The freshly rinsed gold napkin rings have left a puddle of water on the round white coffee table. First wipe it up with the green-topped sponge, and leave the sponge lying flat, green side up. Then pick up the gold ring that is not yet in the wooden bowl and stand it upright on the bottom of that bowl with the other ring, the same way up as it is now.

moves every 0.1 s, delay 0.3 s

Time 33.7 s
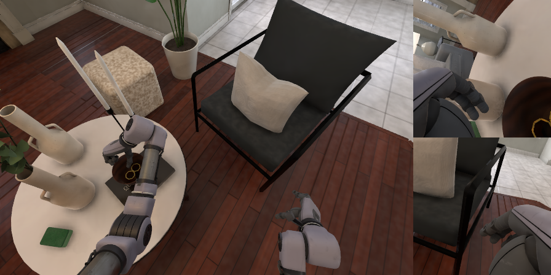C559 R575675281474593528575502566096t515488623i526605624m505606625r484606622l460602603e548651175 L413670321487588454597500474050t515486624i523421625m505421625r489460566l473463560e448639257

hold
hold
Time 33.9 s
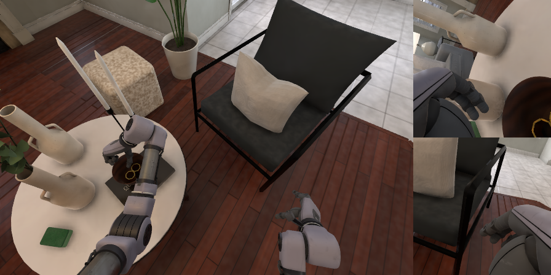C559 R575675281474593528575502566096t515488623i526605624m505606625r484606622l460602603e548651175 L413670321487588454597500474050t515486624i523421625m505421625r489460566l473463560e448639257

hold
hold
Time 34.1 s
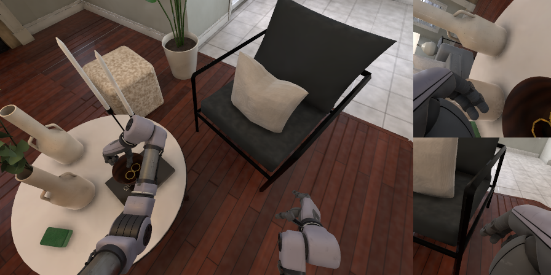C559 R575675281474592528575502566096t515488623i526605624m505606625r484606622l460602603e548651175 L413670321487588454597500474050t515486624i523421625m505421625r489460566l473463560e448638257

hold
hold
